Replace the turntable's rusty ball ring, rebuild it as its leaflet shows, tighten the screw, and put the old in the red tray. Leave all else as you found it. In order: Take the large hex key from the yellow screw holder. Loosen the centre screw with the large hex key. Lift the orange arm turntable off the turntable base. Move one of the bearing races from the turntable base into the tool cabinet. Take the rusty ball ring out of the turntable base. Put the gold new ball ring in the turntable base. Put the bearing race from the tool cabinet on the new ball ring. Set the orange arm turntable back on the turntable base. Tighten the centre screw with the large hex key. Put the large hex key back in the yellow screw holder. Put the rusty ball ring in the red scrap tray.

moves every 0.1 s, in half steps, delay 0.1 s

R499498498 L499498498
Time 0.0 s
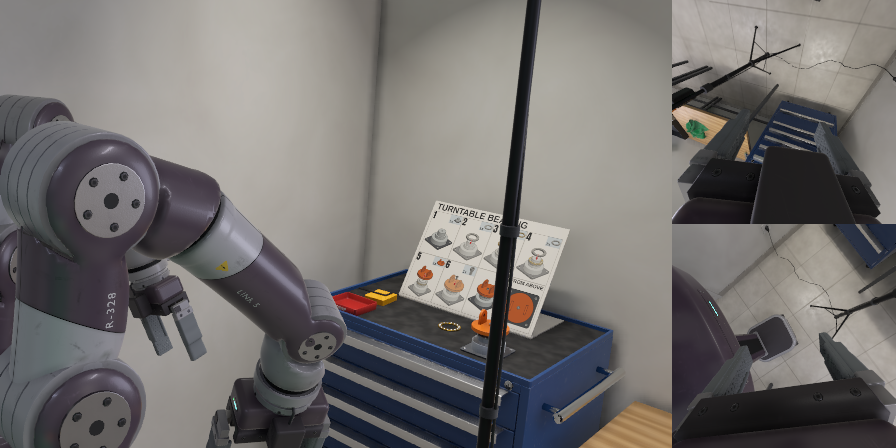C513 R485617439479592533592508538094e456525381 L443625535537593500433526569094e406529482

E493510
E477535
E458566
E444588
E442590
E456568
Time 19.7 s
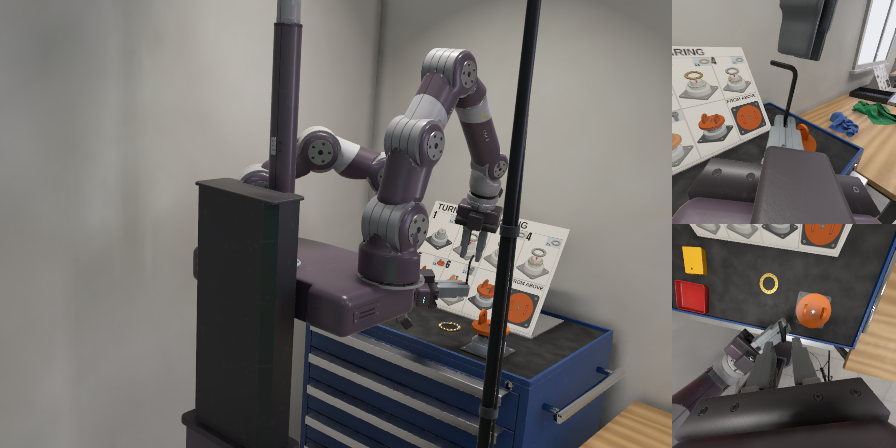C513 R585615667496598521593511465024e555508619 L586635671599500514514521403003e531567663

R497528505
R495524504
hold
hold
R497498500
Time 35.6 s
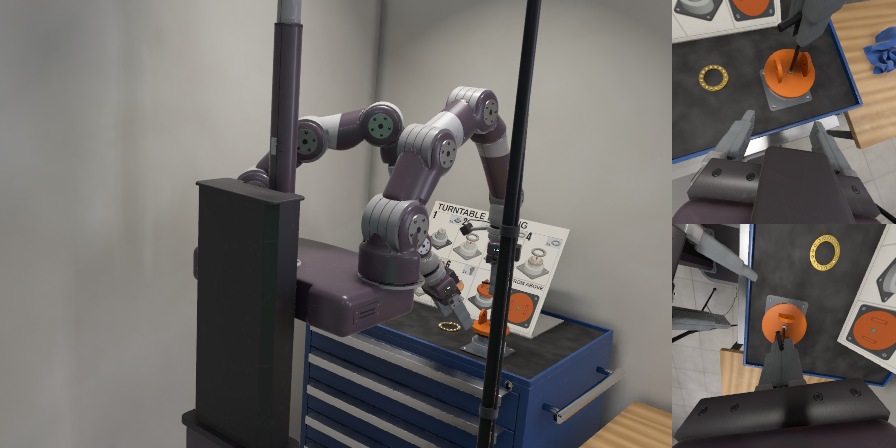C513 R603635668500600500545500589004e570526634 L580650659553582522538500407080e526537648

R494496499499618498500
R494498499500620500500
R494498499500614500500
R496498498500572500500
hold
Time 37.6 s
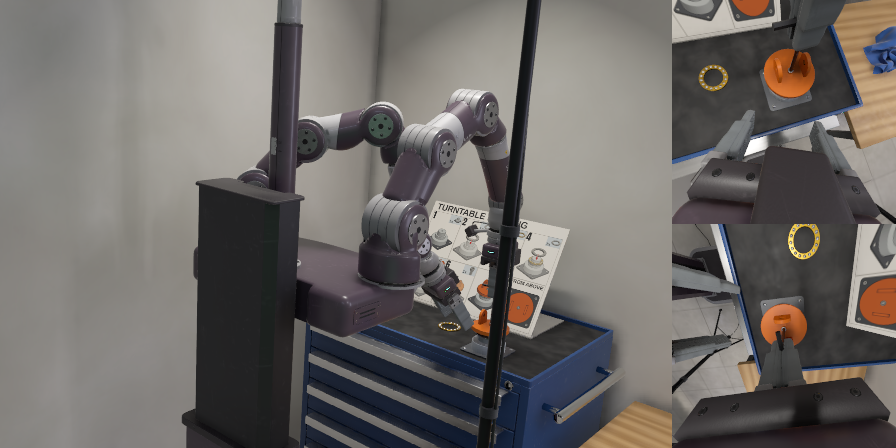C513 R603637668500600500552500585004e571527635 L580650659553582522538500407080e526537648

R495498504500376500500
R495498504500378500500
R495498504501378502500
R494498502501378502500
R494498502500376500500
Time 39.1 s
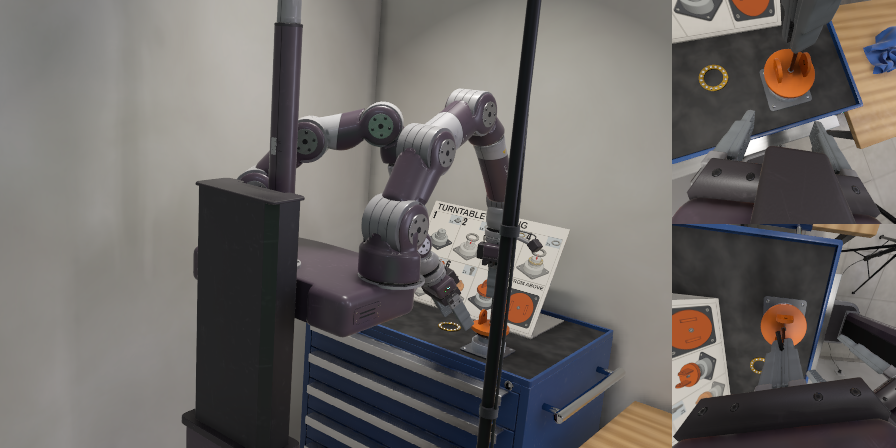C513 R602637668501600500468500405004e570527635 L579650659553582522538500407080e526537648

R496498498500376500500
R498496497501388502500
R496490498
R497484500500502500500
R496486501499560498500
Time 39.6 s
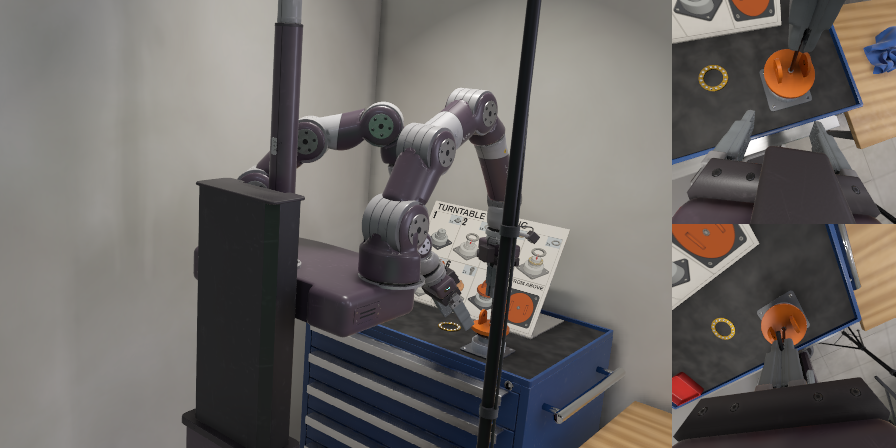C513 R602636668500600500547500412004e570527634 L580650659553582522538500407080e526537648

R496492501500598500500
R497496502500616500500
R498498504500620500500
R498498504499620498500
R498498501499620498500
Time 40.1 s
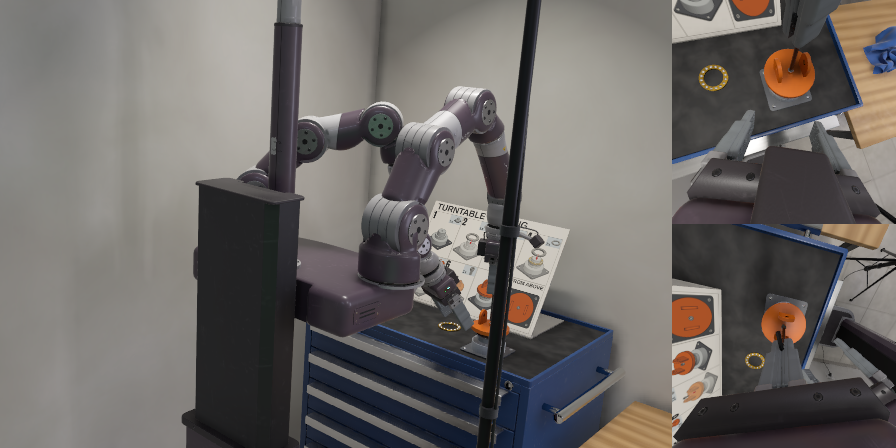C513 R602635668500600500458500409004e569526634 L580650659553582522538500407080e526537648

R498498501500620500500
R498498501500620500500
R498498501500620500500
R500498500499620498500
R499498498499620498500
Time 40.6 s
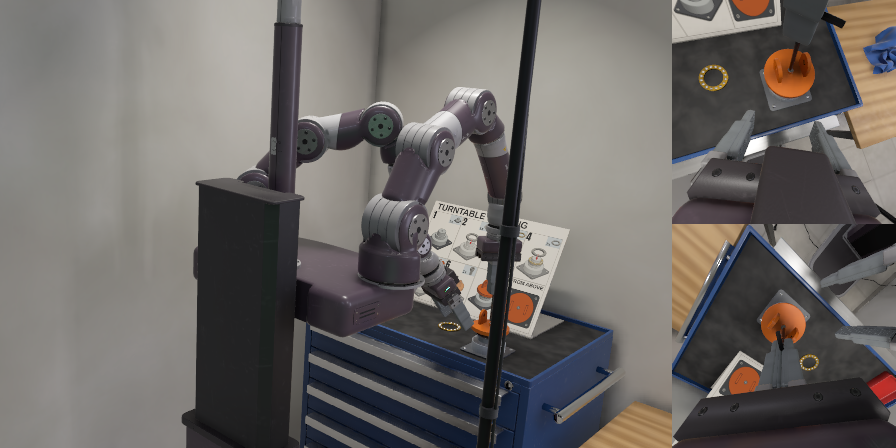C513 R602635669500600500400500495004e570526634 L579650659553582522538500407080e526537648

R499498498500618500500
R499498498500620500500
R499498498500620500500
R499498498500620500500
R498498497502620499500
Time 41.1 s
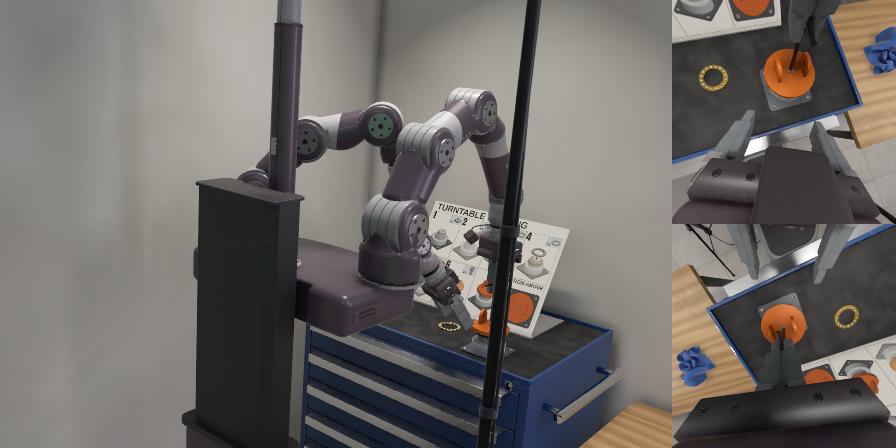C513 R603635668500600500450500586004e570527634 L579650659553582522538500407080e526537648

R498498497499620498500
R498496497499620498500
R496496498500620500500
R495498497502620499500
R495498497500620500500
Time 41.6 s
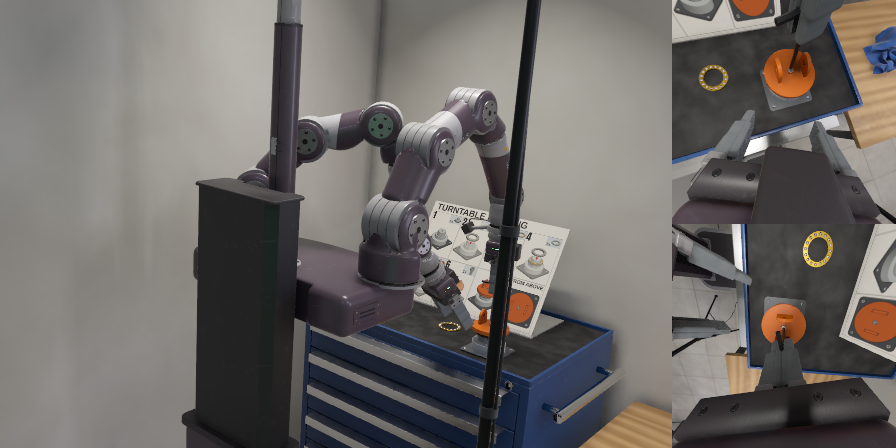C513 R603635668500600500554500584004e570526634 L579650659553582522538500407080e526537648

R495498497499618498500
R494498499499620498500
R494498499500612500500
R494498499500572500500
hold
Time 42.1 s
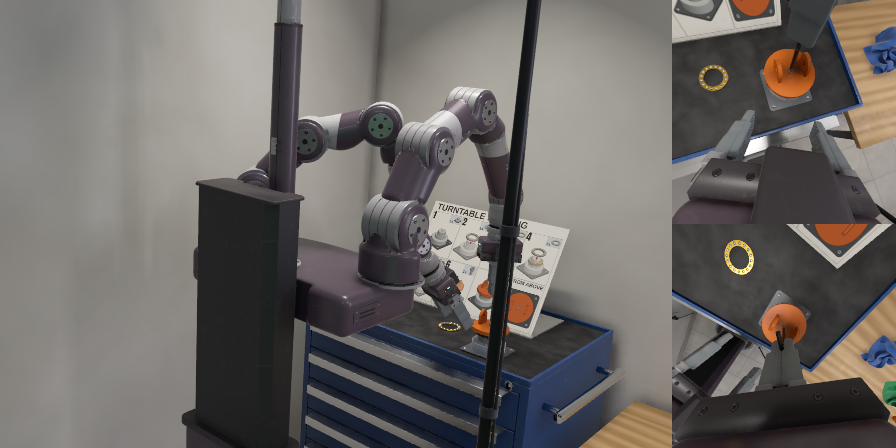C513 R602635667500600500600500497004e570526633 L579650659553582522538500407080e526537648

R497498500
hold
hold
R497502500502504499500
R497504500502508499500
R497504500
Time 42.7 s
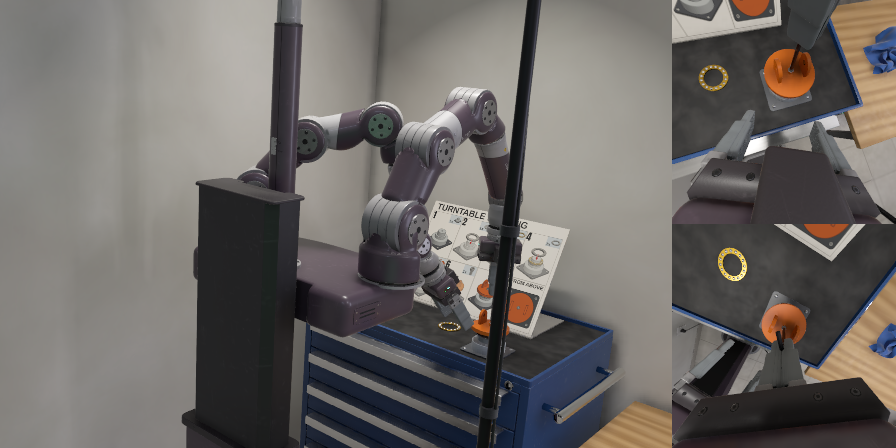C513 R602636667500600500600500491004e570526634 L579650659553582522538500407080e526537648

R498504501500502500500
R497504500
R497504500500492500500
R498502501500450500500
R500498500500406500500
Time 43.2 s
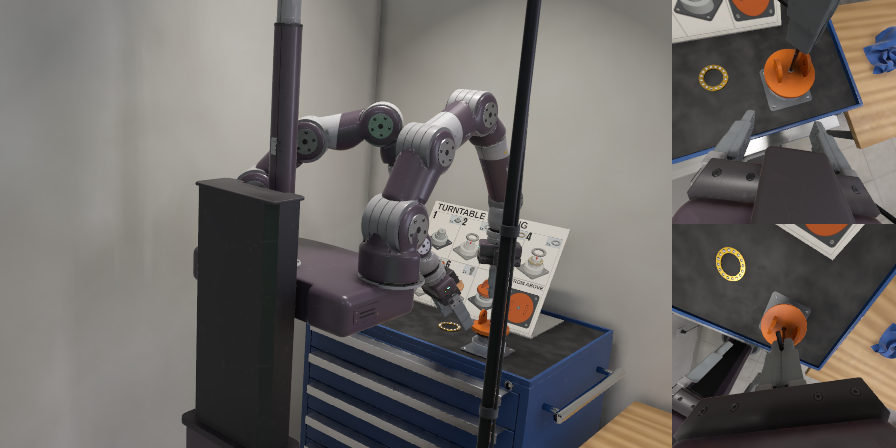C513 R602637667500600500600500495004e570527634 L579650659553582522538500407080e526537648

R500498500502382499500
R500498503502378499500
R500498503500378500500
R500498503500378500500
R498498504502376499500
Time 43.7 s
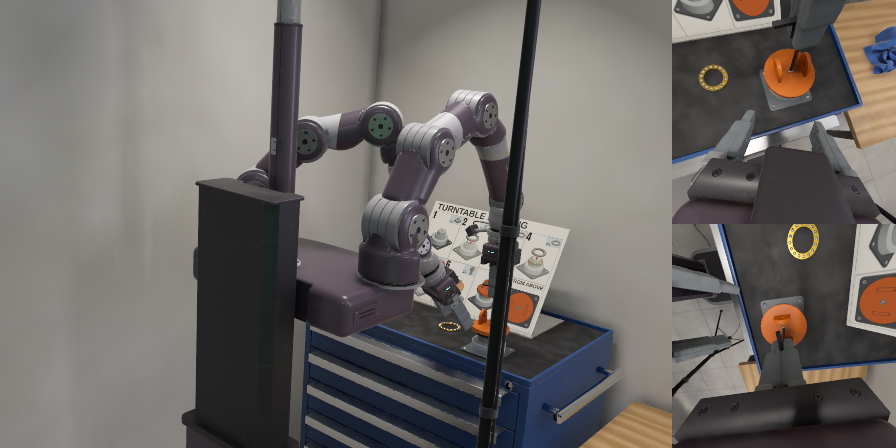C513 R603637668500600500553500585004e571528634 L579650659553582522538500407080e526537648

R497498502502376499500
R497498502500378500500
R497498502500378500500
R495498504500376500500
R494498502500376500500
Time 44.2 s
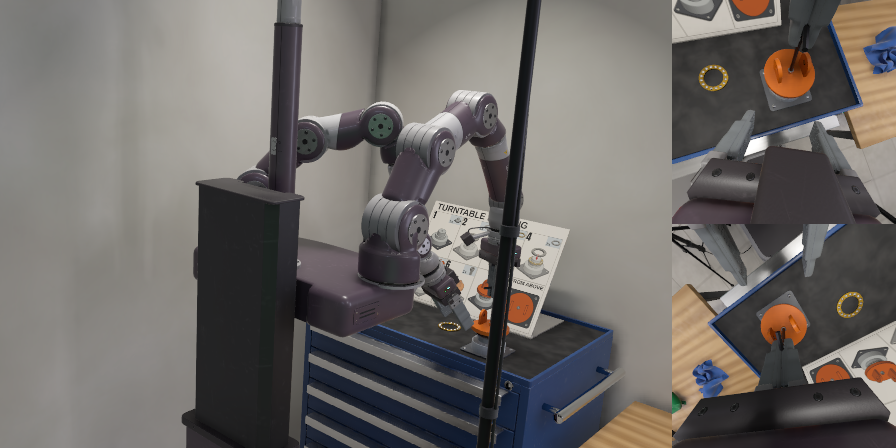C513 R603637668500600500446500584004e570528635 L580650659553582522538500407080e526537648

R494498502500376500500
R496498501500378500500
R494498499500378500500
R494498499500378500500
R494498499500376500500e502494503 Le498500501
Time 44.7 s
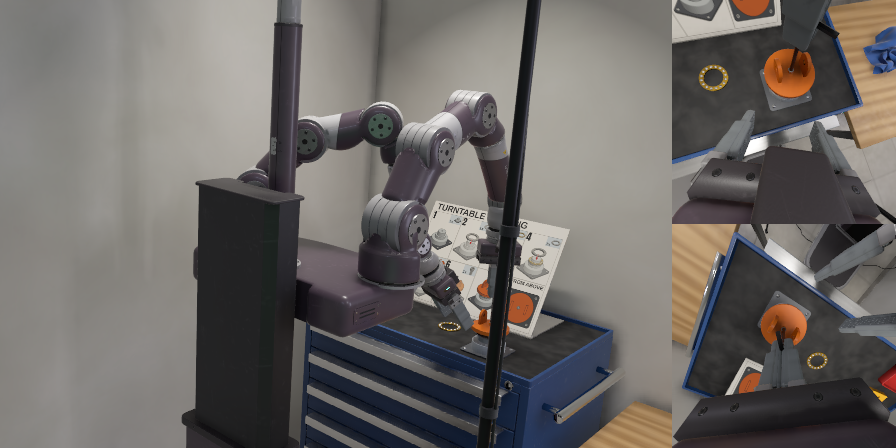C513 R602637669500600500401500489004e570528635 L579650659553582522538500407080e526537648

R494498499500376500500
R496498498500376500500
R496498498500376500500
R496498498500376500500
R498498497500376500500
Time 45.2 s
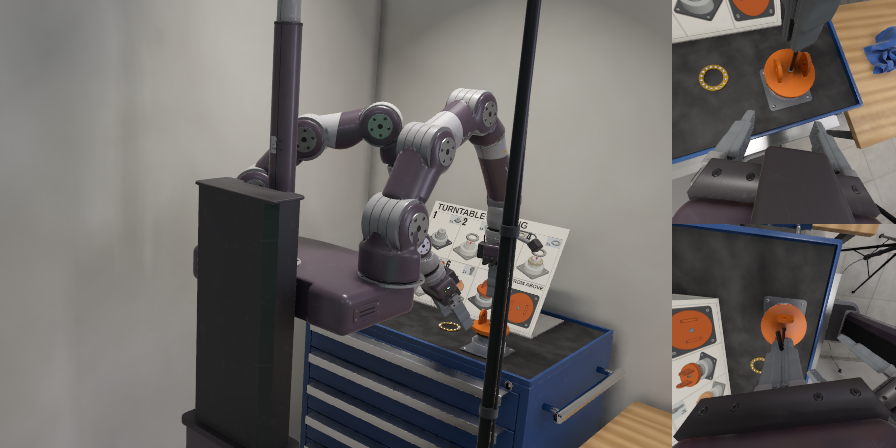C513 R602637668500600500457500410004e570527635 L579650659553582522538500407080e526537648

R498498497502378499500
R498496497502388499500
R499490498500438500500
R497482500500502500500
R496486501500562500500
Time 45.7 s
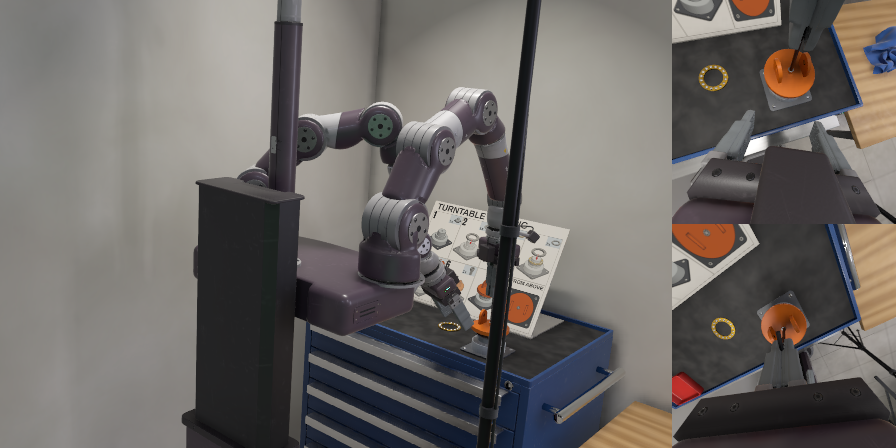C513 R602636668500600500547500412004e570526634 L580650659553582522538500407080e526537648

R496494501499600498500
R497498502499616498500
R498498504500618500500
R498498504500618500500
R498498501500620500500
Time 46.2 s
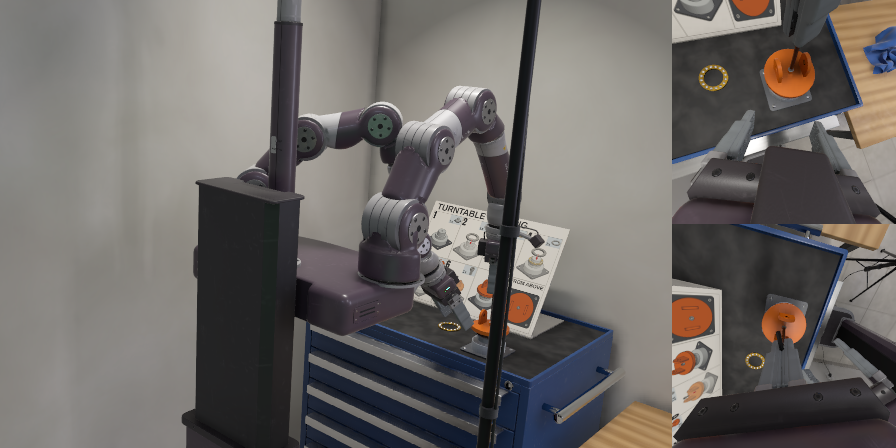C513 R602635668500600500458500409004e570526634 L579650659553582522538500407080e526537648

R497498500499620498500
R498498501500620500500
R498498501500620500500
R500498500500620500500
R499498498500620500500
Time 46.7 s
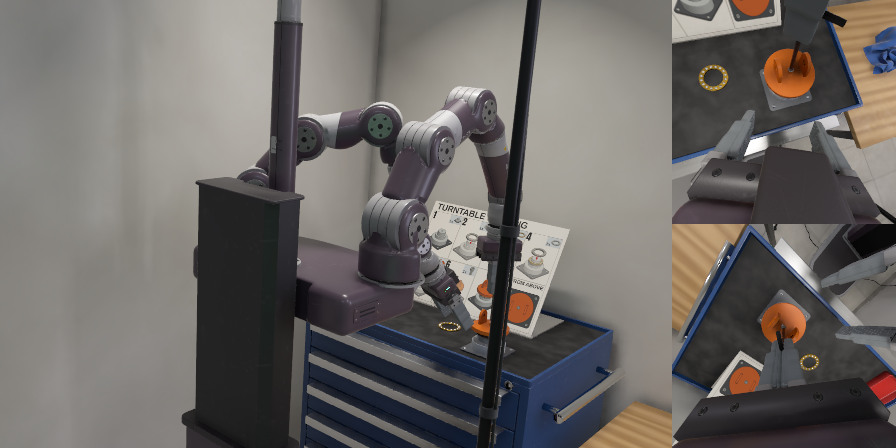C513 R602635669500600500400500496004e570526634 L579650659553582522538500407080e526537648

R499498498500620500500
R499496498500620500500
R499496498500620500500
R499498498500620500500
R498498497500620500500
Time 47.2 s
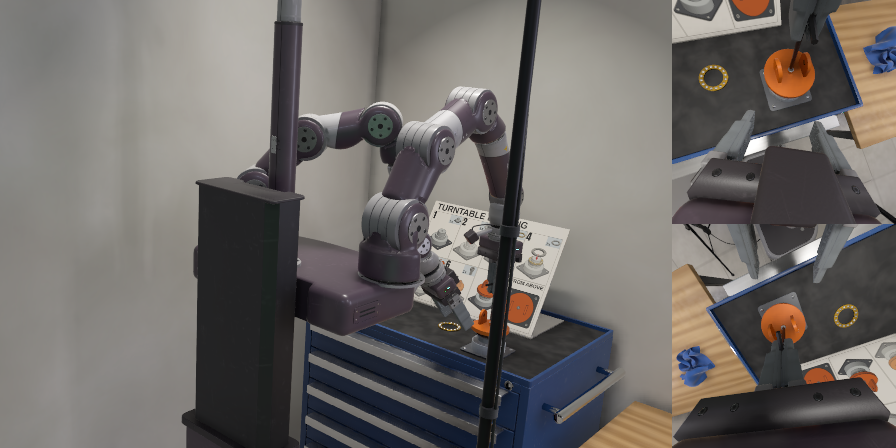C513 R603635668500600500450500587004e570526634 L579650659553582522538500407080e526537648

R498498497499618498500
R498498497499620498500
R496498498500620500500
R496498498500622500500
R496498498500620500500
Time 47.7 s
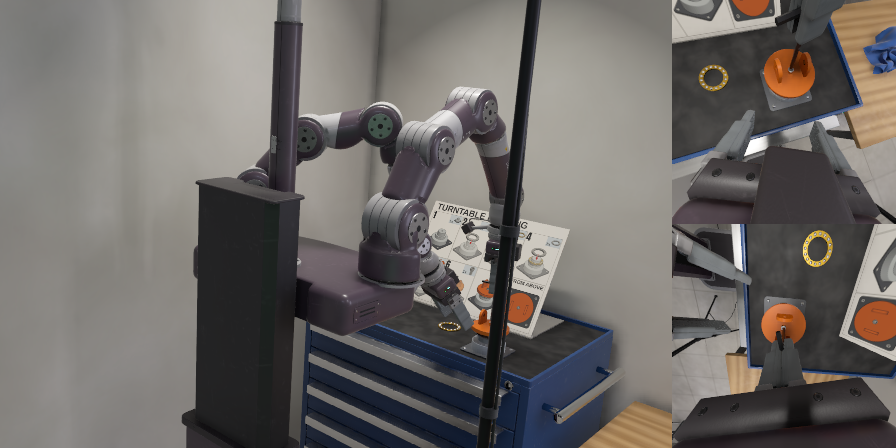C513 R603635668500600500554500584004e570526634 L579650659553582522538500407080e526537648

R496498498500618497500
R493496498500620497500
R493496498500612500500
R494498499500572500500
R497498500500528500500
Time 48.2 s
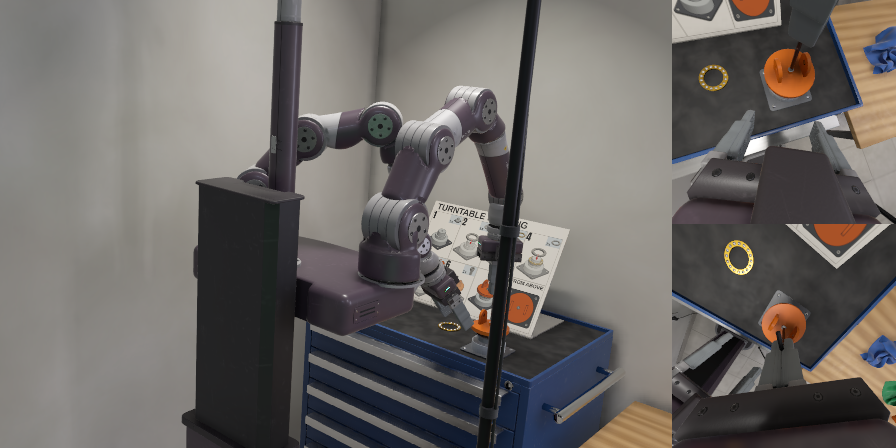C513 R602635667500600500600500497004e570526633 L579650659553582522538500407080e526537648

hold
R497498500
hold
R496502501
R496504501500502500500
R497506500
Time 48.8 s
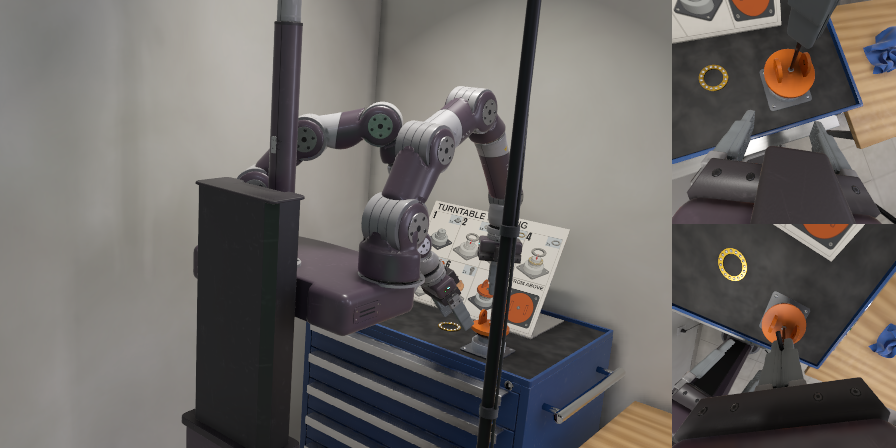C513 R602635667500600500600500492004e570526634 L579650659553582522538500407080e526537648

R497504500
R497504500
R497504500500492500500
R498502501500450500500
R498498501500406500500
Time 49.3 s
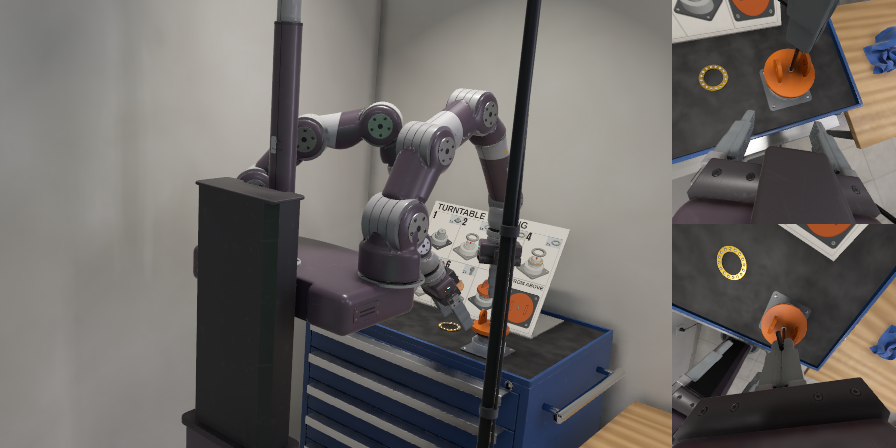C513 R602637667500600500600500497004e570527634 L579650659553582522538500407080e526537648

R498498501502382499500
R498498501502378499500
R500498503501376502500
R500498503501376502500
R498498504500378500500
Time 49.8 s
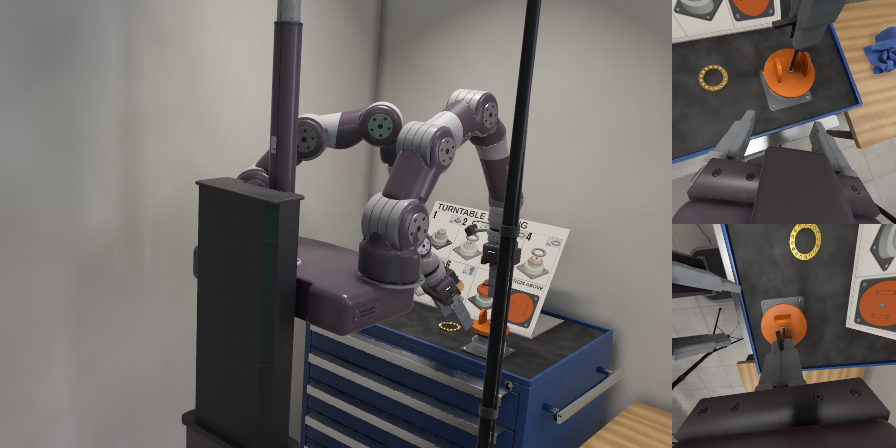C513 R603637668500600500550500586004e571527634 L579650659553582522538500407080e526537648

R497498502502378499500
R497498502500378500500
R497498502501378502500
R495498504500376500500
R494498502500376500500
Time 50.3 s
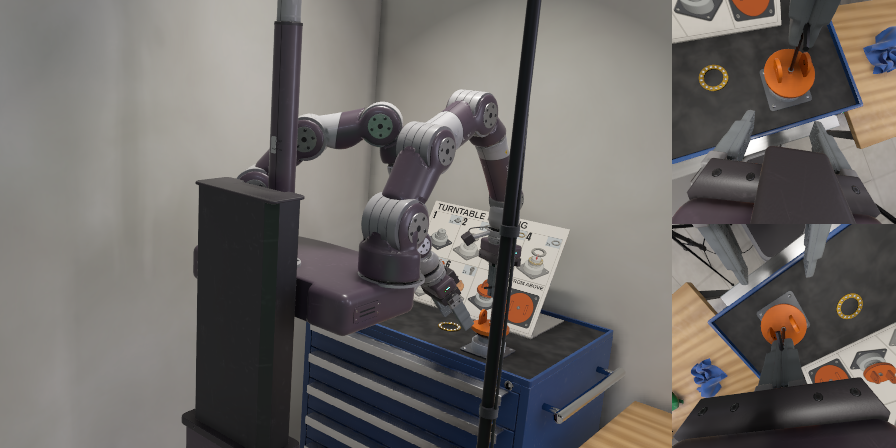C513 R603637668500600500445500583004e571528635 L579650659553582522538500407080e526537648

R494498502500376500500
R494498502501378502500
R494498499501378502500
R494498499503378500500
R494498499502378499500
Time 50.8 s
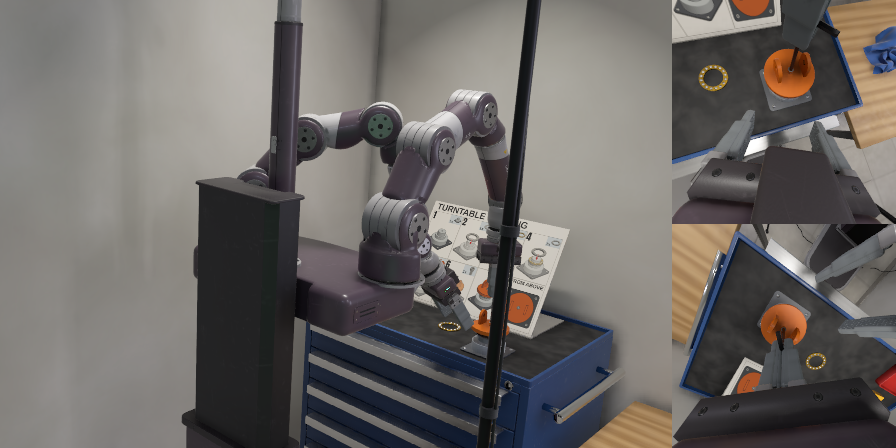C513 R602637669500600500401500486004e570528635 L580650659553582522538500407080e526537648

R494498499500376500500
R494498499500376500500
R496498498500376500500
R495498497502378499500
R496498498500376500500
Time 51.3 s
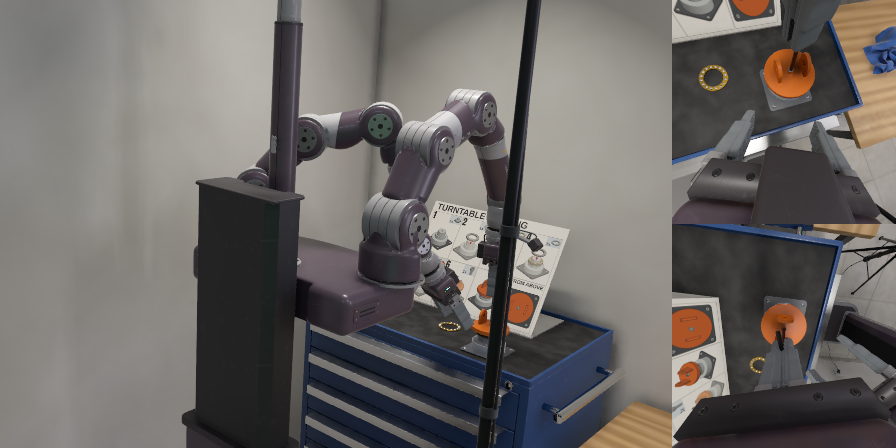C513 R602637668500600500469500405004e570527635 L580650659553582522538500407080e526537648

R498498497500376500500
R498496497501386502500
R498490497
R497484500500502500500
R496486501499562498500
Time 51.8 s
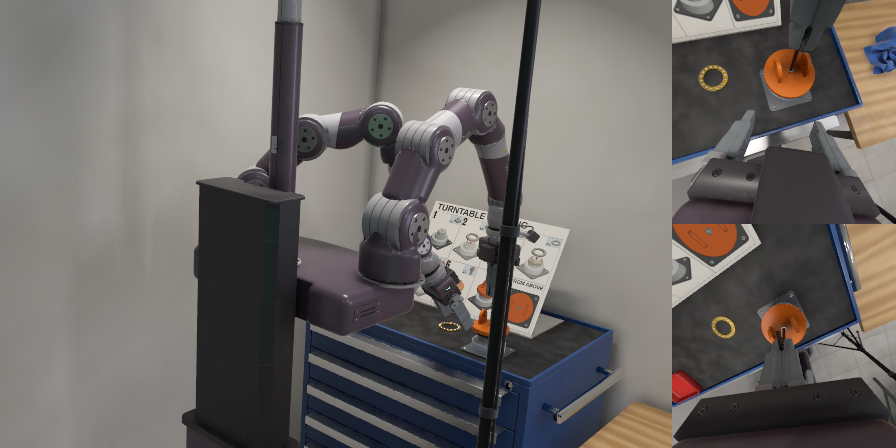C513 R602636668500600500549500413004e570527634 L580650659553582522538500407080e526537648

R495492504499600498500
R497498502500616500500
R497498502500618500500
R498498501500620500500
R500498503499620498500
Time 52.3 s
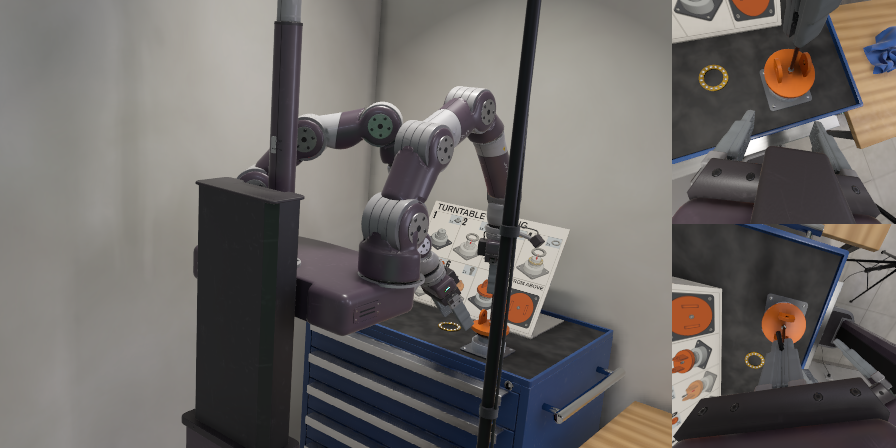C513 R602635668500600500459500409004e569526634 L580650659553582522538500407080e526537648

R498498501500620500500
R498498501500618500500
R498498501500620500500
R498498501498620501500
R499498498500622500500
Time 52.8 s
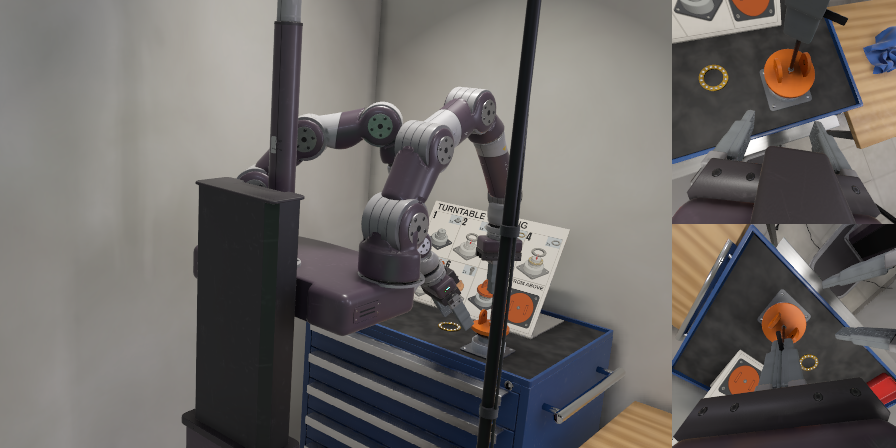C513 R602635669501600500400501493004e569526634 L579650659553582522538500407080e526537648

R499498498500620500500
R499498498500618500500
R499498498500620500500
R499498498499620498500
R498498497499620498500
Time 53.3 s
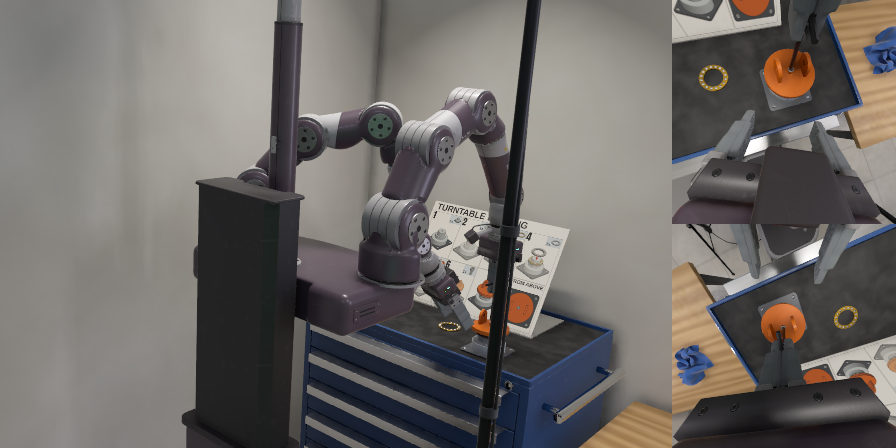C513 R603635668500600500448500586004e570526634 L579650659553582522538500407080e526537648

R498498497500620500500
R498498497502620499500
R498496497500620500500
R496496498500620500500
R496498498499620498500
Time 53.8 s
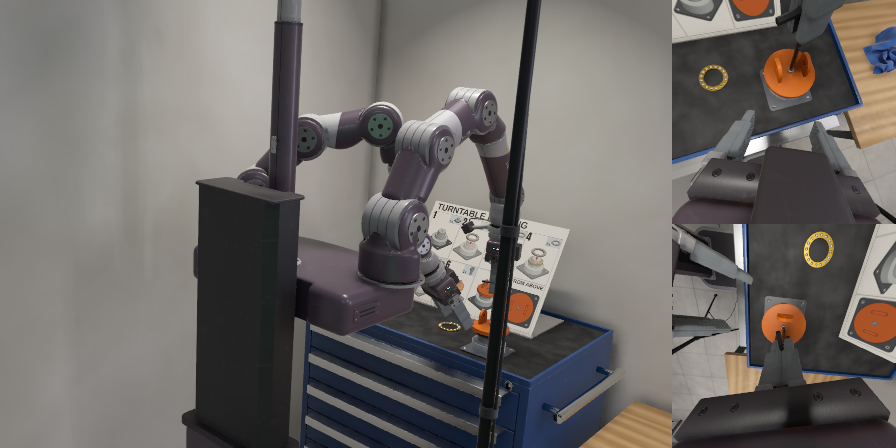C513 R603635668500600500552500586004e570526634 L579650659553582522538500407080e526537648

R494498499499620498500
R493498498500620500500
R494498499502612499500
R496498498499570498500
R496498498499528498500
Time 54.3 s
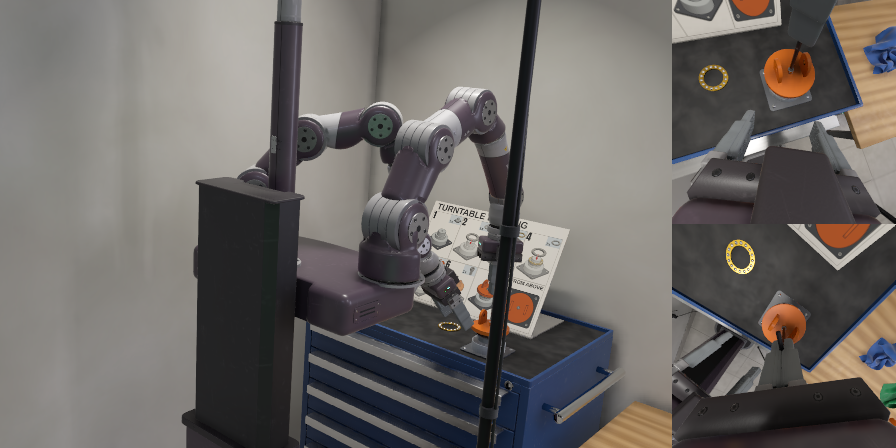C513 R602635668500600500600500499004e570526633 L579650659553582522538500407080e526537648

hold
hold
R496500501500502500500
R497502502501506502500
R497504502
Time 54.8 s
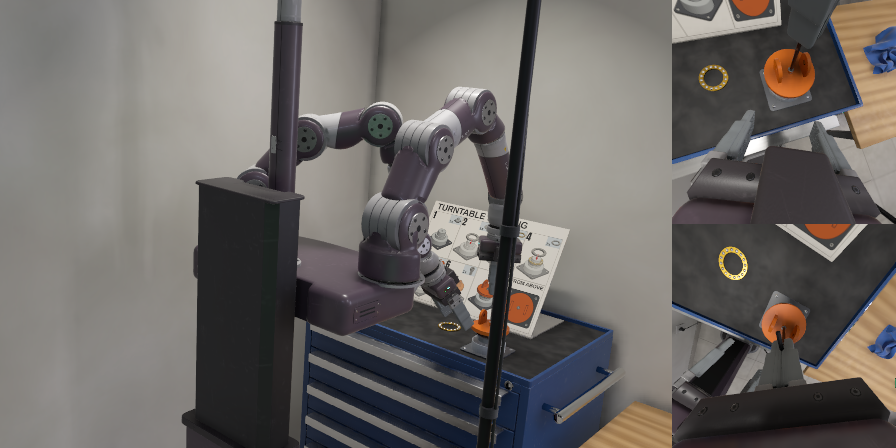C513 R602635667500600500600500493004e569526633 L579650659553582522538500407080e526537648

R497504500500502500500
R496504498
R496504498500492500500
R497504500500450500500
R499504498500406500500
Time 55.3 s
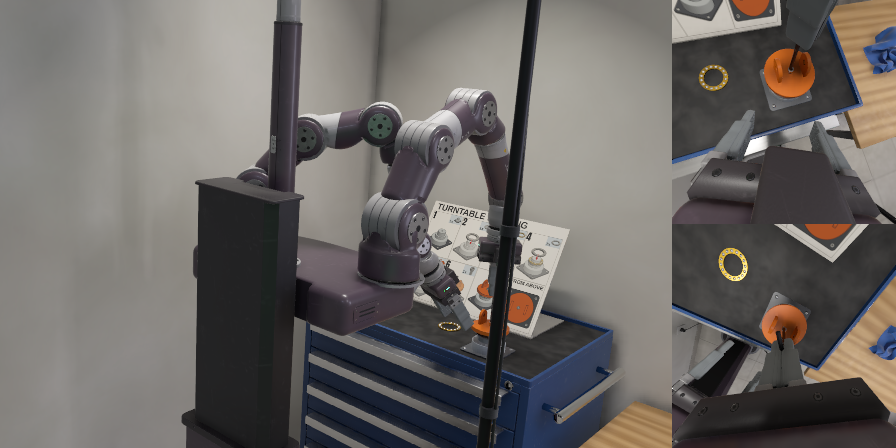C513 R602636668500600500600500497004e570527634 L579650659553582522538500407080e526537648

R500504500500382500500 L498498501
R500504500500376500500
R498504501500376500500
R500504503502374499500
R500504503502374499500
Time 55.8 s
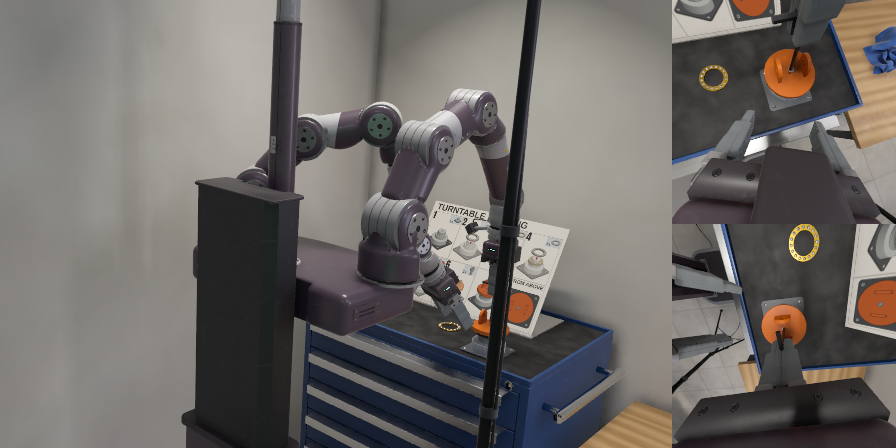C513 R602636668500600500552500586004e570527634 L579650659553582522538500407080e526537648

R498504504502376499500
R497504502500376500500
R497504502500376500500
R497504502502376499500
R497504502502374499500
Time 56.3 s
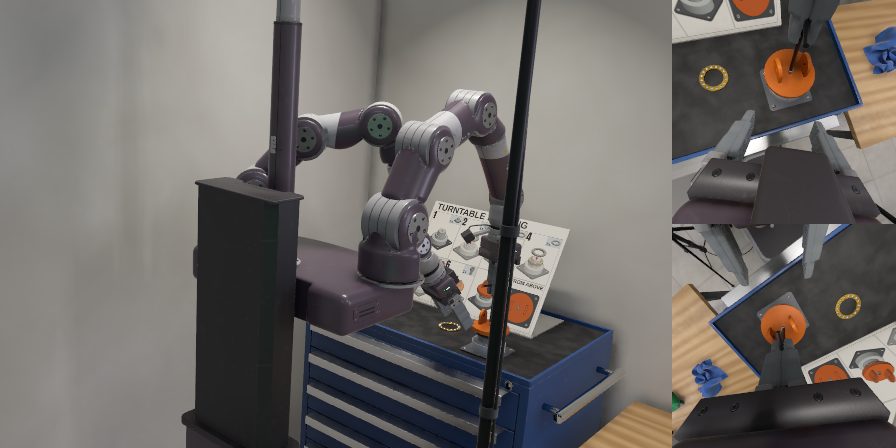C513 R602636668500600499445500584004e570527634 L579650659553582522538500407080e526537648

R497504502503374500500
R494504502503374500500
R494504502502376499500
R493502501502376499500
R493502501503374500500
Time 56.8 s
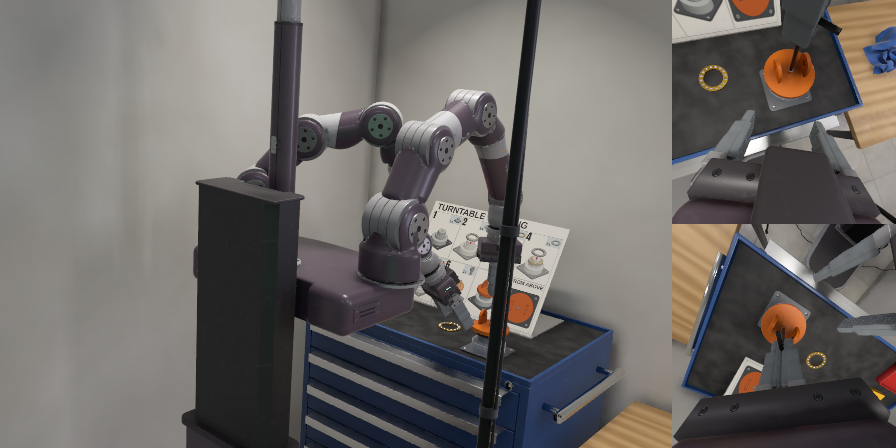C513 R602636669500600499401500487004e570527634 L580650659553582522538500407080e526537648

R494502499501376502500
R494502499501376502500
R494502499503374500500
R493502498503376500500
R495502497502376499500
